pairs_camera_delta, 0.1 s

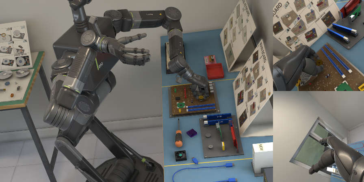R 30 -167 1550, 98 -17 -5, 7 63 -78, 96, tips 15 -12 123, 21 106 124, 4 106 125, -13 107 122, -28 104 102. L 331 31 2230, 16 79 59, -96 0 26, 10, tips 16 -29 124, 15 -64 125, 7 -43 69, -10 -41 60, -21 -40 55. Base. Camera 1435, -16 -79 -59

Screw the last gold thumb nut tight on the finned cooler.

R: position x=+0 y=+0 z=+0 rotation rx=+0.0 ry=+0.0 rz=+0.1 | L: position x=+0 y=-2 z=+0 rotation rx=+4.2 ry=+22.1 rz=+15.9 grip=-10 thumb thumb_x=+0 thumb_y=-13 thumb_z=-4 index index_x=+2 index_y=+13 index_z=-4 middle middle_x=+0 middle_y=+0 middle_z=-2 ring ring_x=+0 ring_y=-1 ring_z=-3 little little_x=+0 little_y=+0 little_z=-2 | base forward=+0 left=+0 turn_left=+0.0
